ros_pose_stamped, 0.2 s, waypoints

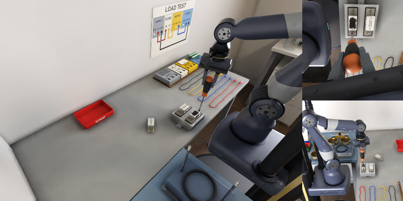R 281 69 219, 1 0 -100, 95 30 1, 29. Base. Camera 51 693 637, 50 -57 -65, -72 -69 5
pose: {position: {x: 0.2807, y: 0.0687, z: 0.2194}, orientation: {x: 0.591, y: 0.806, z: 0.003, w: 0.006}}
gripper: {position: 0.0285}
base: {forward: 0.0000, left: 0.0000, turn_left: 0.000}

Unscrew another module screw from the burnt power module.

pose: {position: {x: 0.2803, y: 0.0692, z: 0.2172}, orientation: {x: 0.375, y: 0.927, z: 0.005, w: 0.005}}
gripper: {position: 0.0000}
base: {forward: 0.0001, left: 0.0000, turn_left: 0.000}
